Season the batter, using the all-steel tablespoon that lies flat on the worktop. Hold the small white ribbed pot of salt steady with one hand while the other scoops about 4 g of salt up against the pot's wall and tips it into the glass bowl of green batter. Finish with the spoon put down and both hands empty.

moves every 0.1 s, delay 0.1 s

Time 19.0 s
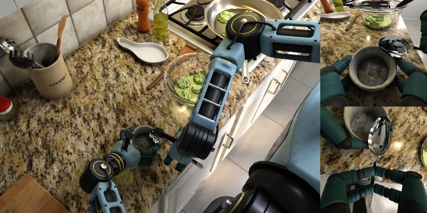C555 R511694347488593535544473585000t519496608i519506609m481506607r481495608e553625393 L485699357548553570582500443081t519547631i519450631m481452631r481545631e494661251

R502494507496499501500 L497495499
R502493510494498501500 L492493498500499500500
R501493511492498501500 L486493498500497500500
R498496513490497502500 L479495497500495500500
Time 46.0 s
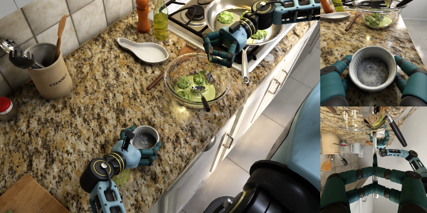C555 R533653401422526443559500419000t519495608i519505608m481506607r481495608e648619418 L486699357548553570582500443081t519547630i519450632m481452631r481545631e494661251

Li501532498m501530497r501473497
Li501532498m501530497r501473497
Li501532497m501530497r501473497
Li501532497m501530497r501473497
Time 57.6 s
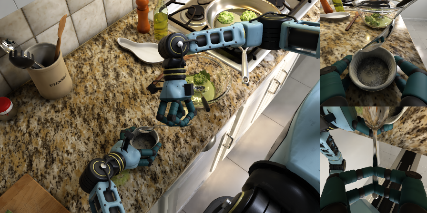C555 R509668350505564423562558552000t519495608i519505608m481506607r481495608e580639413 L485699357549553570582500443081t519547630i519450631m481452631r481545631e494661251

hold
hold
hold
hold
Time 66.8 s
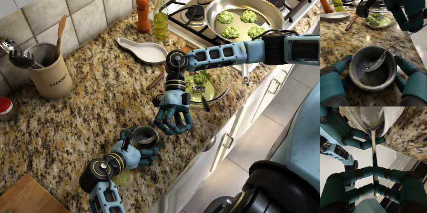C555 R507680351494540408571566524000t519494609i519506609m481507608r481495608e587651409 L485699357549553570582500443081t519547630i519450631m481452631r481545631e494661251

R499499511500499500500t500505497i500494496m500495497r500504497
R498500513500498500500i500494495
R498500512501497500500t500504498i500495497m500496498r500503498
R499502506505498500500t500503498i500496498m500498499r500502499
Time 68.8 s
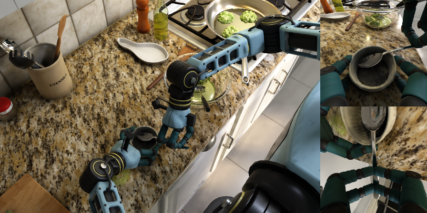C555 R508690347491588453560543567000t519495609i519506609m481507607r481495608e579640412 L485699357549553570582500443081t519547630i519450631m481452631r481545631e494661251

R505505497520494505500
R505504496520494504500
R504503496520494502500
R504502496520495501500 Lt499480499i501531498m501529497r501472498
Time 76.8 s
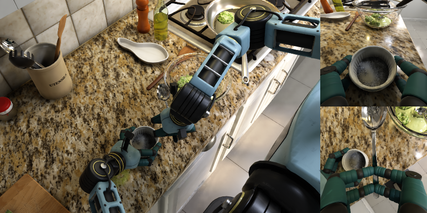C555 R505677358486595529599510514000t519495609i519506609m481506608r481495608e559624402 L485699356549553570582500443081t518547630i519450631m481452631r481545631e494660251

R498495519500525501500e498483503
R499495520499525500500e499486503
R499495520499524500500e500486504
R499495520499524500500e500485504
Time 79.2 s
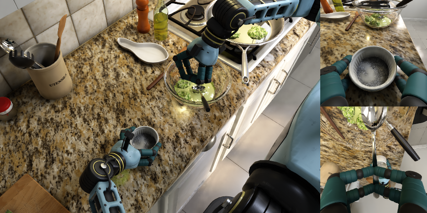C555 R518659389448580470558507419000t519495609i519506609m481506608r481495608e617625427 L485699357549553570582500443081t518547630i519450631m481452631r481545631e494660251

R518491514484500519500
R518492514484500519500
R519492516484500519500 Lt501479499i499531498m499529497r499472497
R520494516484500519500 Li499531498m499529497r499472497
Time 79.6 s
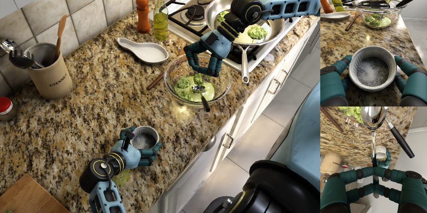C555 R524656393433560457557505418000t519495609i519506609m481506608r481495608e635623424 L486699357549553570582500443081t519547630i519450631m481452631r481545631e494660251

R520495518484500519500 Li499531498m499529497r499472497
R521496518484501518500 Li499532498m499529497r499472497
R521496519484501518500 Li499532498m499529497r499472497
R520496518485501518500 Li499532498m499529497r499472497
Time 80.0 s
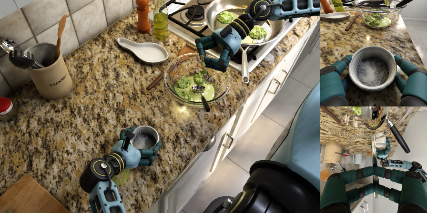C555 R530655399423537448556501417000t519495609i519506609m481506608r481495608e646619419 L486699357549553570582500443081t519547631i519450631m481452631r481545631e494661251

R514497513489500514500
hold
R503498502
hold
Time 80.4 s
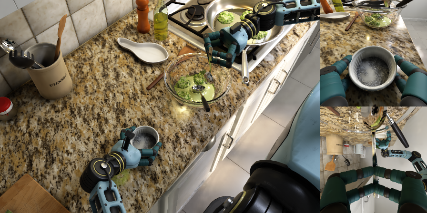C555 R533654402420525446556501417000t519495609i519506609m481506608r481495608e649618418 L486699357549553570582500443081t519547630i519450631m481452631r481545631e494661251

hold
hold
hold
hold
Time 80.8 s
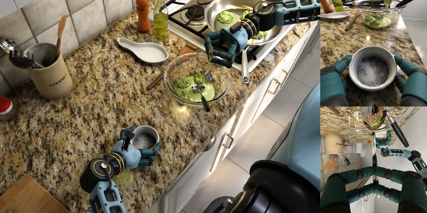C555 R533654402420525446556501417000t519495609i519506609m481506608r481495608e649618418 L486699357549553570582500443081t519547630i519450631m481452631r481545631e494661251

hold
hold
hold
hold
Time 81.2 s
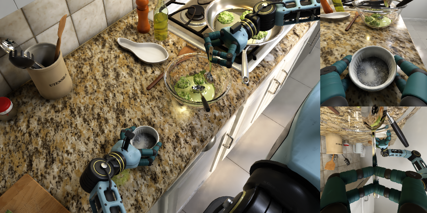C555 R533654402420525446556501417000t519495609i519506609m481506608r481495608e649618418 L486699357549553570582500443081t519547630i519450631m481452631r481545631e494661251

hold
hold
hold
hold
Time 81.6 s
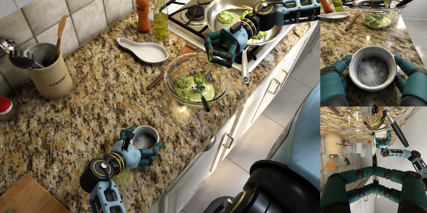C555 R533654402420525446556501417000t519495609i519506609m481506608r481495608e649618418 L486699357549553570582500443081t519547630i519450631m481452631r481545631e494661251

hold
hold
hold
hold
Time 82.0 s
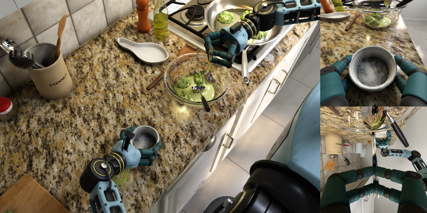C555 R533654402420525446556501417000t519495609i519506609m481506608r481495608e649618418 L486699357549553570582500443081t519547630i519450631m481452631r481545631e494661251

hold
hold
hold
hold
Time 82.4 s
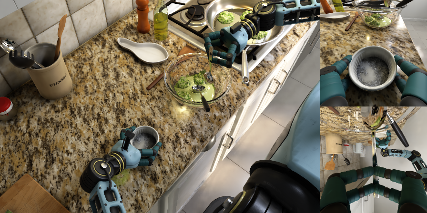C555 R533654402420525446556501417000t519495609i519506609m481506608r481495608e649618418 L486699357549553570582500443081t519547630i519450631m481452631r481545631e494661251

hold
hold
hold
hold
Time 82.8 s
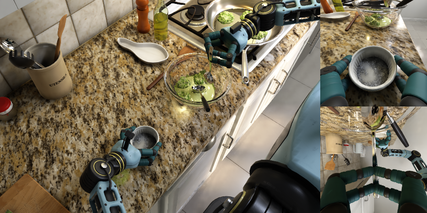C555 R533654402420525446556501417000t519495609i519506609m481506608r481495608e649618418 L486699357549553570582500443081t519547630i519450631m481452631r481545631e494661251

hold
hold
hold
hold
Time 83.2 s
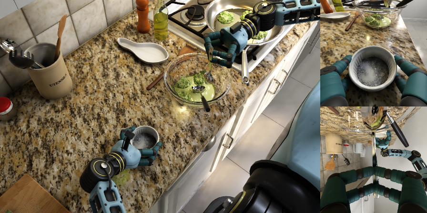C555 R533654402420525446556501417000t519495609i519506609m481506608r481495608e649618418 L486699357549553570582500443081t519547630i519450631m481452631r481545631e494661251

hold
hold
hold
hold
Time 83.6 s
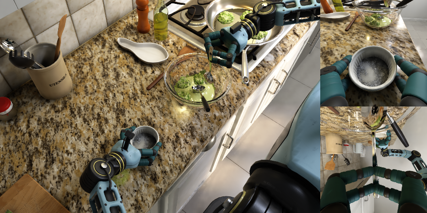C555 R533654402420525446556501417000t519495609i519506609m481506608r481495608e649618418 L486699357549553570582500443081t519547630i519450631m481452631r481545631e494661251

hold
hold
hold
hold
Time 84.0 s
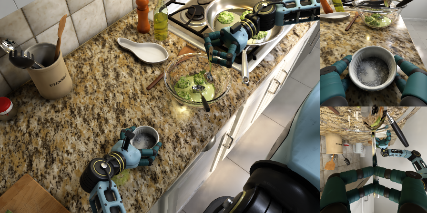C555 R533654402420525446556501417000t519495609i519506609m481506608r481495608e649618418 L486699357549553570582500443081t519547630i519450631m481452631r481545631e494661251

hold
hold
hold
hold
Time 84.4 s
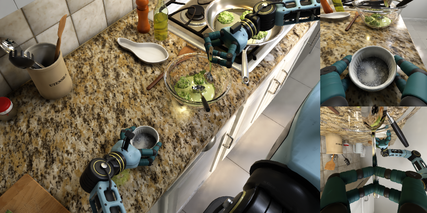C555 R533654402420525446556501417000t519495609i519506609m481506608r481495608e649618418 L486699357549553570582500443081t519547630i519450631m481452631r481545631e494661251

hold
hold
hold
hold
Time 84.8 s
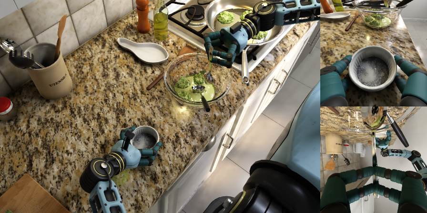C555 R533654402420525446556501417000t519495609i519506609m481506608r481495608e649618418 L486699357549553570582500443081t519547630i519450631m481452631r481545631e494661251

hold
hold
hold
hold
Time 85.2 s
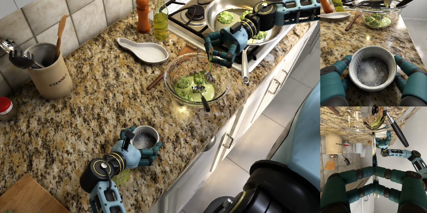C555 R533654402420525446556501417000t519495609i519506609m481506608r481495608e649618418 L486699357549553570582500443081t519547630i519450631m481452631r481545631e494661251

hold
hold
hold
hold
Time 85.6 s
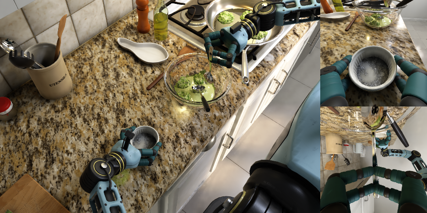C555 R533654402420525446556501417000t519495609i519506609m481506608r481495608e649618418 L486699357549553570582500443081t519547630i519450631m481452631r481545631e494661251

hold
hold
hold
hold
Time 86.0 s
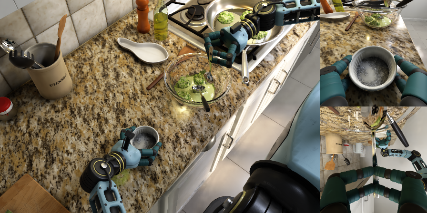C555 R533654402420525446556501417000t519495609i519506609m481506608r481495608e649618418 L486699357549553570582500443081t519547630i519450631m481452631r481545631e494661251

hold
R500484495502493503500
R500471491505486505500
R499466486507480507500
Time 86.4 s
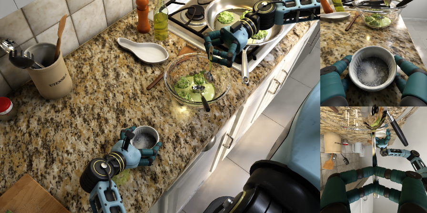C555 R533650401423525442561504421000t519495609i519506609m481506608r481495608e648618418 L486699357548553570582500443081t519547630i519450631m481452631r481545631e494661251

R497472483509477508500
R494482480510475509500
R492491478511475510500
R490498475511475511500
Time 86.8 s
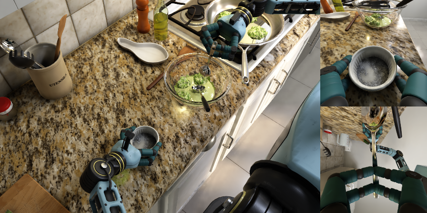C555 R531643394441525424580520444000t519495609i519506609m481506608r481495608e640625421 L486699357549553570582500443081t519547630i519450631m481452631r481545631e494661251

R489502474511475511500
R489503473511475511500
R489504474511475511500
R489504474511476511500
